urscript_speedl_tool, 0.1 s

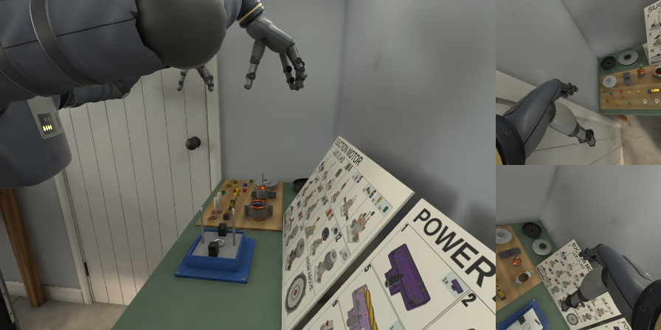R 56 -22 601, 0 100 0, 94 0 35, 96, tips 15 -12 123, 21 106 124, 4 106 125, -13 107 122, -28 104 102. L -198 -26 973, 0 100 0, -94 0 -35, 96, tips 15 12 123, 21 -106 124, 4 -106 125, -13 -107 122, -28 -104 102. Base. Camera 372, 0 28 96, 100 1 0

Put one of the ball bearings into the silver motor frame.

speedl(in_tool([-0.014, -0.003, 0.003, 0.00, 0.00, 0.00]), a=5) # right
rq_move(0) # right
set_thumb([0.000, 0.000, 0.000]) # right
set_index([0.000, 0.000, 0.000]) # right
set_middle([0.000, 0.000, 0.000]) # right
set_ring([0.000, 0.000, 0.000]) # right
set_little([0.000, 0.000, 0.000]) # right
speedl(in_tool([0.007, -0.018, 0.002, 0.00, 0.00, 0.00]), a=5) # left
rq_move(0) # left
set_thumb([0.000, 0.000, 0.000]) # left
set_index([0.000, 0.000, 0.000]) # left
set_middle([0.000, 0.000, 0.000]) # left
set_ring([0.000, 0.000, 0.000]) # left
set_little([0.000, 0.000, 0.000]) # left
set_base([0.036, 0.000, 0.04])
